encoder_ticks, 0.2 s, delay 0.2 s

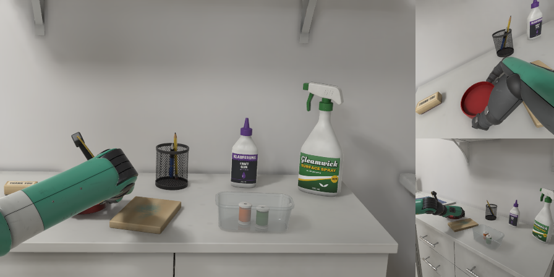R joints 41 3 94 46 -59 5, 621 -217 870, 49 58 -65, 77 -64 0, 65, tips 21 0 153, 21 117 155, 9 54 83. Camera -689 -360 1355, 97 -8 -25, -7 -100 4
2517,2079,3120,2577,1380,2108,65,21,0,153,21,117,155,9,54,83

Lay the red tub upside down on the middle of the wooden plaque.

2488,2090,3215,2426,1305,2190,50,21,4,154,21,112,156,9,55,82
